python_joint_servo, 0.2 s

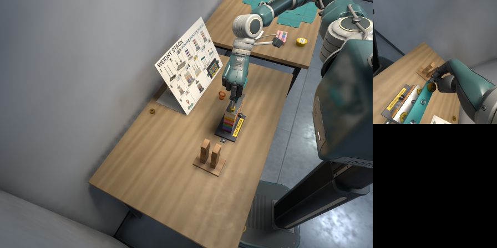R joints 80 92 -92 138 109 -53 -48, 296 -182 281, 0 2 -100, 11 99 2, 0, tips 13 64 112, 23 50 124, 7 61 128, -10 43 56, -22 42 51. Torso joints 765. Base. Camera 338 371 868, 15 -55 -82, -98 -21 -4
arm.servo_j([1.402, 1.609, -1.610, 2.413, 1.899, -0.931, -0.832])
arm.gripper.move(0.000)
arm.move_thumb(0.013, 0.064, 0.112)
arm.move_index(0.023, 0.050, 0.124)
arm.move_middle(0.007, 0.061, 0.128)
arm.move_ring(-0.010, 0.043, 0.056)
arm.move_little(-0.022, 0.042, 0.051)
torso.move(0.765)
base.move(0.000, 0.000, 0.000)

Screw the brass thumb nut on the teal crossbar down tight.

arm.servo_j([1.401, 1.607, -1.608, 2.416, 1.889, -0.933, -0.822])
arm.move_thumb(0.017, 0.062, 0.111)
arm.move_index(0.022, 0.044, 0.118)
arm.move_middle(0.004, 0.043, 0.117)
arm.move_ring(-0.010, 0.043, 0.057)
arm.move_little(-0.021, 0.041, 0.053)
